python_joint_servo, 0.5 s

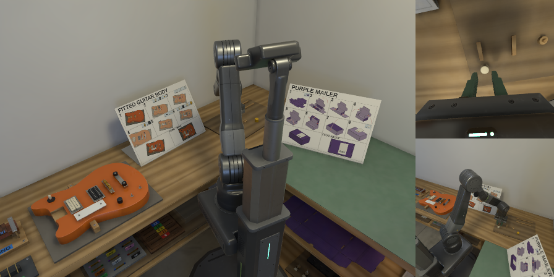R joints 19 33 96 0 50 -33, 455 -206 926, 0 0 -100, 25 -97 0, 29. Torso joints 453. Base. Camera -783 451 1869, 75 -31 -59, -40 -91 -4
arm.servo_j([0.332, 0.585, 1.682, -0.001, 0.875, -0.581])
arm.gripper.move(0.029)
torso.move(0.453)
base.move(0.000, 0.000, 0.000)

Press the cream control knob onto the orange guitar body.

arm.servo_j([0.331, 0.599, 1.689, -0.001, 0.854, -0.580])
